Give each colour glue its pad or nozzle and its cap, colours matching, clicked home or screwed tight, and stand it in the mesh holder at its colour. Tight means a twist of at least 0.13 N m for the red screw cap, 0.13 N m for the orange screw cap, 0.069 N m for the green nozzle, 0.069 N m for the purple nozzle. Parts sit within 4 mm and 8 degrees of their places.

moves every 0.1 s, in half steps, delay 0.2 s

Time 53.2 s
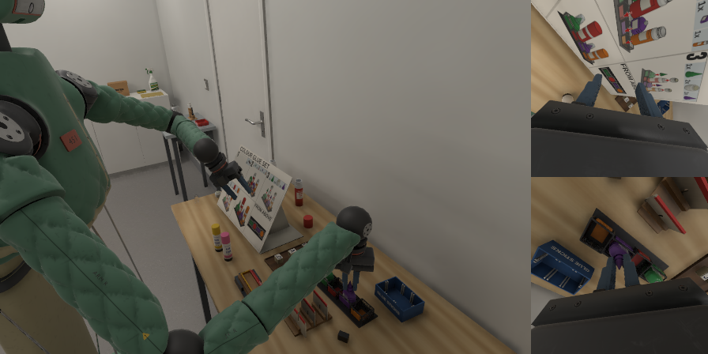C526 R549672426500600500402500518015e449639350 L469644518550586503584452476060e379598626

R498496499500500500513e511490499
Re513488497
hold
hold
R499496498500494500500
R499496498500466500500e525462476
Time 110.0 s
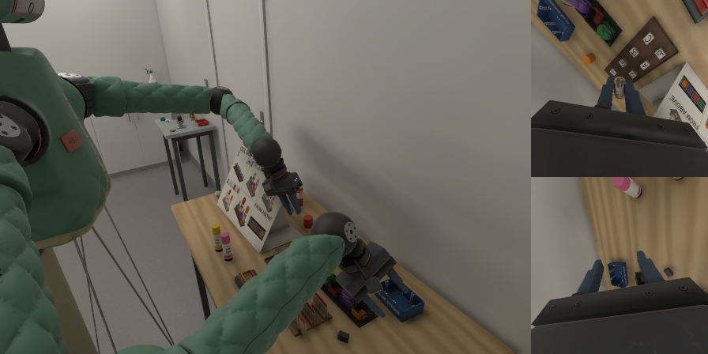C526 R559637380559581497425553460059e439590290 L518637466531595494424529558020e449568584

L563534432515544531500
L557542441511542530500
L549546449507536527500
L529550470504522516500
L512552487502510507500
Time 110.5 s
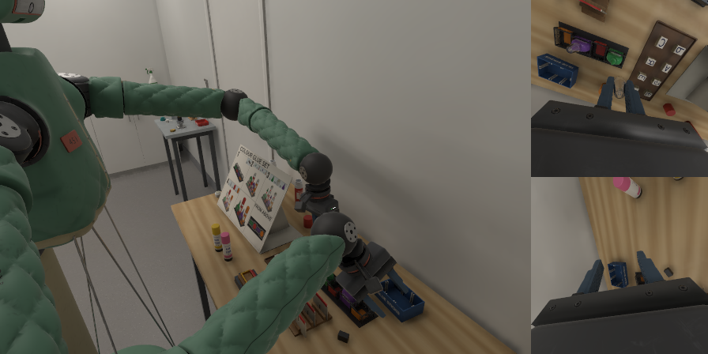C526 R559637380559581497425553460059e439590290 L535648449503600499447503585020e463568554

L502544501
L498532501
L498516501
hold
hold
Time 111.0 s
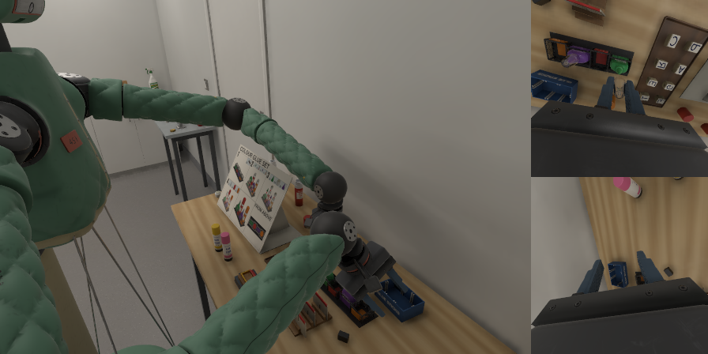C526 R559636380559581497425553460059e439590290 L537658447500600500451500587020e464573548

hold
hold
hold
L497496505
L494496507
hold
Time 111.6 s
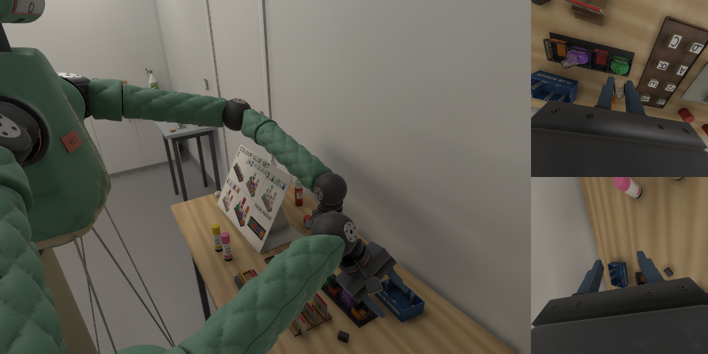C526 R559637380559581497425553460059e439590290 L537658447500600500451500587020e464573548

hold
hold
L498498499502500501490
L498500499505500503500
L498502499509500504500
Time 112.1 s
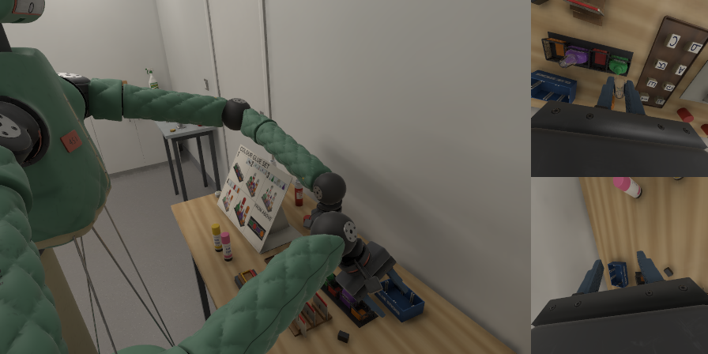C526 R559637380559581497425553460059e439590290 L537658448500600500451500587020e464573548

L499506498515500506500
L499510498520500509500
L497514495524502512500
L499518498524500511500
L499524498521500508500
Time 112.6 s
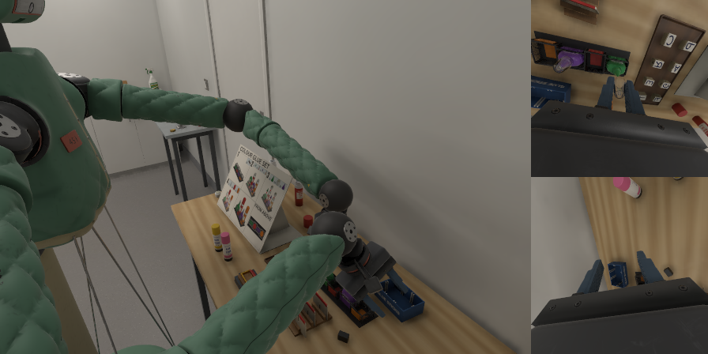C526 R559637380559581497425553460059e439590290 L537661447493599512452486587020e466572541

L498526499515500506500
L498526501
L497518503504500501500
L498512501
L498504499
